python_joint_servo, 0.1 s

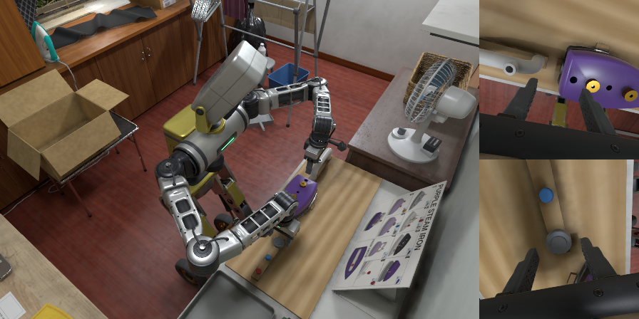R joints 89 34 -91 109 -91 89 -14, 402 -101 66, 0 0 -100, -100 2 0, 60. L joints 94 55 -80 120 98 -100 -113, 369 202 144, 0 0 -100, 1 -100 0, 60. Torso joints 330. Base. Camera 602 -630 1065, -39 56 -74, 82 57 0
right.servo_j([1.557, 0.600, -1.584, 1.904, -1.589, 1.554, -0.243])
right.gripper.move(0.060)
left.servo_j([1.637, 0.957, -1.399, 2.099, 1.718, -1.742, -1.970])
left.gripper.move(0.060)
torso.move(0.330)
base.move(0.000, 0.000, 0.000)

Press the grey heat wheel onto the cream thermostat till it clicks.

right.servo_j([1.565, 0.601, -1.578, 1.905, -1.580, 1.561, -0.243])
left.servo_j([1.702, 1.058, -1.431, 2.083, 1.752, -1.755, -1.620])
torso.move(0.326)
